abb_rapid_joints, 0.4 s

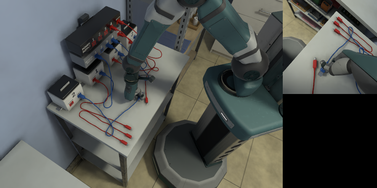R joints 26 42 118 20 -60, 392 -189 30, -50 -34 -80, 66 45 -60, 0, tips 48 55 113, 20 46 120, 6 40 64. Torso joints 714. Base. Camera 574 335 841, -20 -53 -82, -96 29 5
MoveAbsJ [26.3,41.7,118.4,19.8,-60.4], vmax, fine, tool0;
g_MoveTo 0.0;
Set_thumb [48.1,54.6,113.4];
Set_index [19.8,46.0,120.4];
Set_middle [5.6,40.0,63.9];
Set_torso [714.0];
Set_base [0.0,0.0,0.0];

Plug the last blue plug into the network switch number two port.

MoveAbsJ [26.6,36.6,119.2,24.3,-66.8], vmax, fine, tool0;
Set_thumb [36.7,56.2,115.7];
Set_index [20.4,44.3,119.4];
Set_middle [5.6,40.0,63.8];
